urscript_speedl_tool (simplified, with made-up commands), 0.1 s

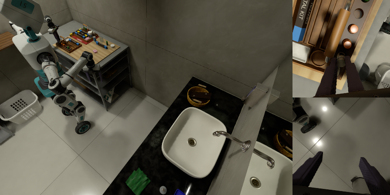R -423 974 906, 0 100 0, 100 0 2, 87. L -1058 1087 1669, 0 100 0, -11 0 -99, 18. Base. Camera 2007, 1 80 60, 100 -1 0

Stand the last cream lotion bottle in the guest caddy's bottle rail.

right: speedl(in_tool([0.000, 0.000, 0.000, 0.00, 0.00, 0.00]), a=5)
right: rq_move(83)
left: speedl(in_tool([-0.005, -0.005, 0.076, 0.00, 0.00, 0.00]), a=5)
left: rq_move(223)
set_base([0.000, 0.000, 0.00])
